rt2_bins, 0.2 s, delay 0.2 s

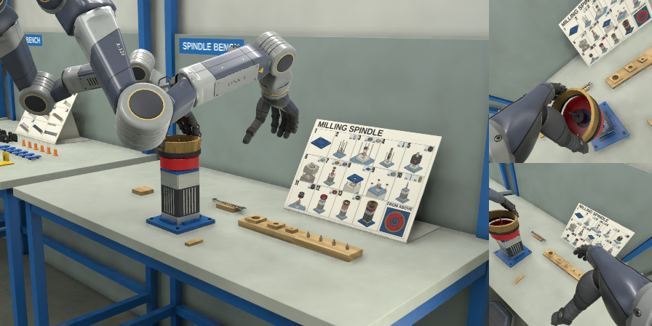R 465 -349 1152, -9 33 -94, 97 26 0, 96, tips 15 -23 117, 21 117 118, 4 117 119, -13 117 115, -28 114 95. L 507 -1 1085, -1 0 -100, -100 0 1, 96, tips 16 13 122, 22 -112 120, 4 -111 124, -12 -107 122, -28 -103 103. Base. Camera -478 -1222 1382, 70 68 -22, 70 -71 1

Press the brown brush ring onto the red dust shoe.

0 128 128 128 128 128 128 0 128 128 128 128 128 128 128 128 128 128 128 128 128 128 128 128 128 124 128 128 128 5 128 128 128 128 128 128 128 128 128 128 128 128 128 128 128 128 128 128
